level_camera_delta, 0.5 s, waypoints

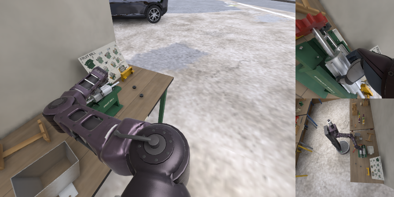R -293 498 555, 13 98 18, -89 4 46, 44, tips 12 11 104, 18 67 105, 4 67 106, -10 70 102, -23 61 92. Base. Head -76 44. Camera 683, 0 69 72, 100 0 0

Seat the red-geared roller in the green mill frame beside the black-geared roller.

R500494498501500500485t499529493i499484498m500488497r500496500l500501500
